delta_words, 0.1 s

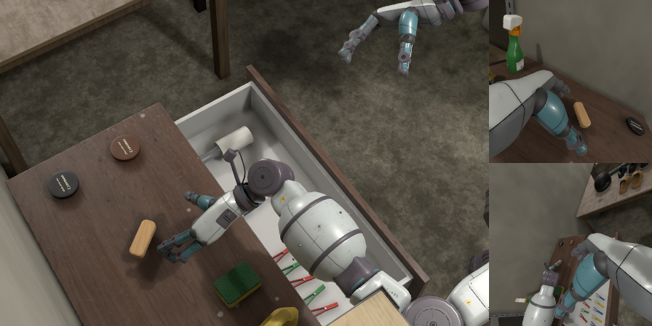R 261 1180 948, -47 34 -81, -75 33 57, 119, tips 21 -14 152, 30 130 154, 6 130 155. L -164 1462 707, -70 65 29, 35 -4 94, 119, tips 21 14 152, 30 -130 154, 6 -130 154. Camera 1724, -1 86 51, 100 1 0

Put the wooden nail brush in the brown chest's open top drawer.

R right 0 L left 6 down 10 near 15 tipnear 2 ccw 2
